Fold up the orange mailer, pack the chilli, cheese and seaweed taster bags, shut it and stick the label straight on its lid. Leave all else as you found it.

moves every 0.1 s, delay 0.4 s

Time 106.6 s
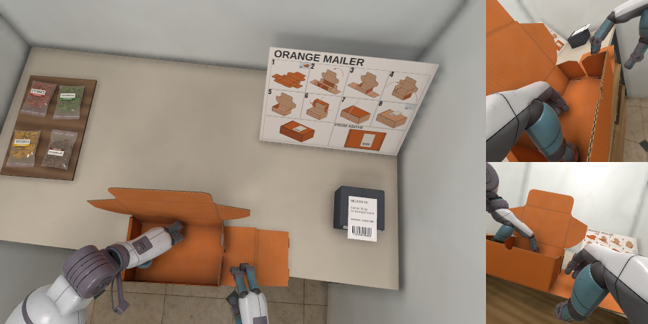C572 R496745244465579549509450586069t521513653i530602655m506603654e539755089 L446750267499600502423501436077t520491653i530394655m506393655e354724169

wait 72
R508495487511500502500
R515489473521499504500
R516494467524499505500
R513504472524499506500
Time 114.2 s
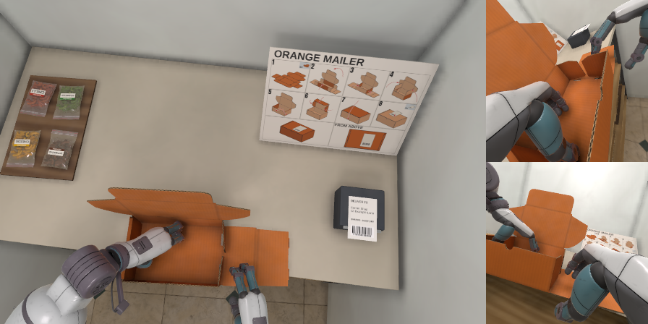C572 R496745244465580549509450586069t521513653i530602655m506603654e539755089 L446750267499600502423501436077t520491653i530394655m506393655e354724169

R506523481523499505500
R501539489522499505500
R498550494520499505500e510494501
R496554496519499504500e495503512
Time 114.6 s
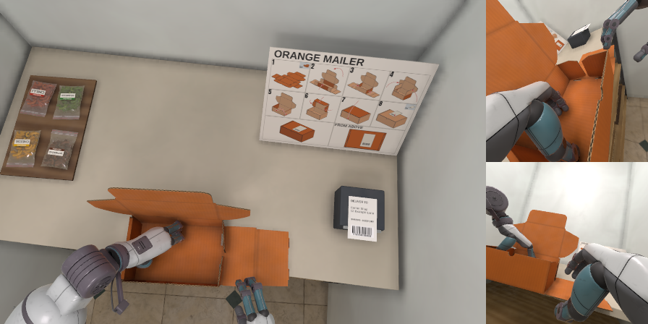C572 R500742235461564566511432572069t521513653i530603654m506603654e544755072 L446750267499600502423501436077t520491653i530393655m506393655e354724169

R492556497518498504500e485509521
R492555498517498504500
R495537510511499502500
R498514526504500501500
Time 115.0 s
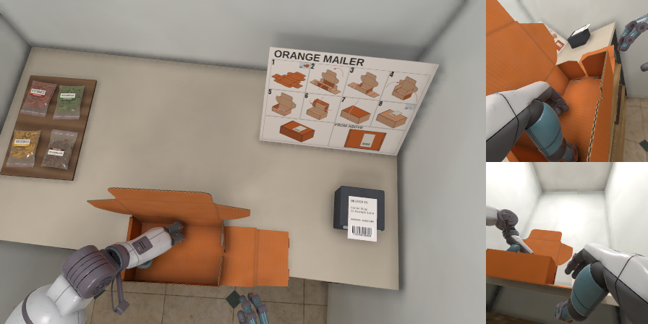C572 R502754230457536583516413547069t521513653i530603654m506603654e551750064 L446750267499600502423501436077t520491653i530394655m506394655e354724169

R501500536
R501499535
R502499523
R500500509
